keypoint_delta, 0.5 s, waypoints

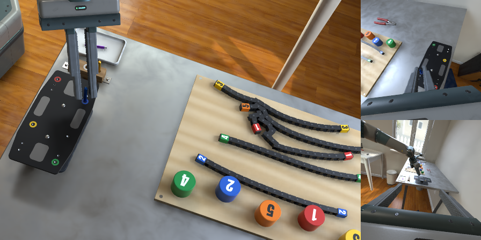R -464 597 703, 87 30 -40, -38 -12 -92, 128. L -25 756 528, 16 82 -55, -96 0 -27, 15. Camera 839, 16 83 53, 98 -19 0

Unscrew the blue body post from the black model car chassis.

R500500500500500500500500500 L542501498419501525418501484
